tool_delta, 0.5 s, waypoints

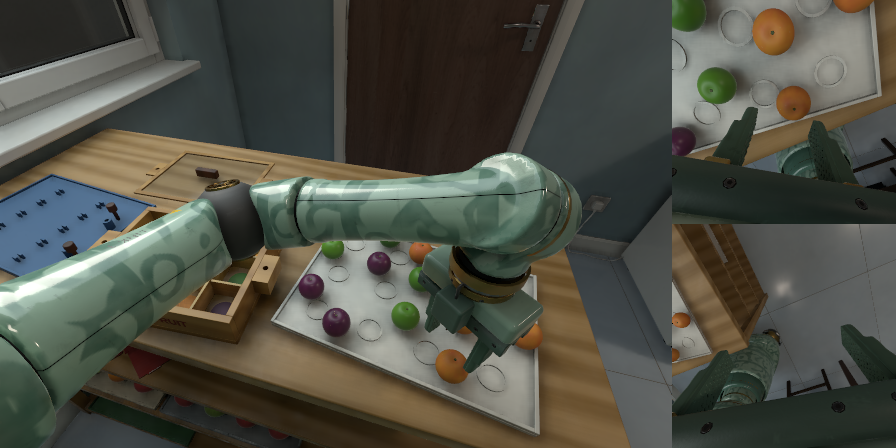R 530 154 125, 0 100 0, 90 0 -44, 110. L 144 374 208, 0 100 0, 55 0 -83, 53. Base. Head 26 41. Camera 456, 0 66 75, 100 0 0

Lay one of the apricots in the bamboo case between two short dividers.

R500500500 L505509509499500501500 B500500500
